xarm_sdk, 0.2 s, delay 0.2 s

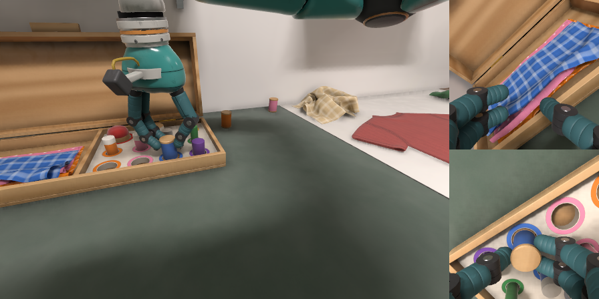R 500 -70 55, 6 -5 -100, 59 81 0, 18, tips 0 -18 145, 12 17 146, -12 16 147. L 485 243 84, 88 -10 -47, -41 -66 -63, 29, tips 0 24 145, 12 -23 147, -12 -23 147. Base. Head -24 30. Camera 183 -37 210, 79 -35 -50, -41 -91 0
right.set_servo_cartesian([499.8, -69.8, 55.4, -179.7, 4.4, 143.7])
right.set_gripper_position(123)
right.move_thumb(0.0, -18.5, 145.0)
right.move_index(11.5, 17.4, 146.1)
right.move_middle(-11.5, 16.4, 146.6)
left.set_servo_cartesian([485.2, 243.2, 83.8, -126.6, -38.4, -71.5])
left.set_gripper_position(197)
left.move_thumb(0.0, 23.7, 145.4)
left.move_index(11.5, -22.6, 146.6)
left.move_middle(-11.5, -22.6, 146.7)
base.move(0.0, 0.0, 0.0)
head.move(-23.9, 30.0)

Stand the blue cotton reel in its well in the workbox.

right.set_servo_cartesian([499.8, -70.0, 48.7, -179.2, 4.5, 143.8])
right.set_gripper_position(24)
right.move_thumb(0.0, -14.4, 143.8)
right.move_index(11.5, 15.2, 145.8)
right.move_middle(-11.5, 11.8, 144.9)
left.set_gripper_position(201)
left.move_thumb(0.0, 23.8, 145.4)
left.move_index(11.5, -23.5, 146.8)
left.move_middle(-11.5, -22.9, 146.2)
base.move(0.2, -0.1, 0.0)
